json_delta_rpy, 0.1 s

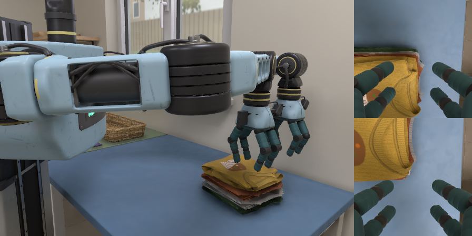R 495 0 156, 0 1 -100, 59 -80 0, 45, tips 18 -31 131, 19 31 131, -19 31 131, -19 -31 131. L 606 107 156, 0 0 -100, 59 -80 0, 45, tips 18 31 131, 19 -31 131, -19 -31 132, -19 31 131. Base. Camera 333 -651 392, -3 98 -21, 100 3 1

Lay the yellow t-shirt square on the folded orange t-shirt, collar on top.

{"right": {"position": {"x": -2.1, "y": -1.0, "z": 3.9}, "grip": 0.46, "middle": {"middle_x": 0.0, "middle_y": 1.0, "middle_z": 0.0}, "ring": {"ring_x": 0.0, "ring_y": -1.0, "ring_z": 0.0}}, "left": {"position": {"x": -0.9, "y": 1.6, "z": 3.9}, "grip": 0.46, "thumb": {"thumb_x": 0.0, "thumb_y": 1.0, "thumb_z": 0.0}}}
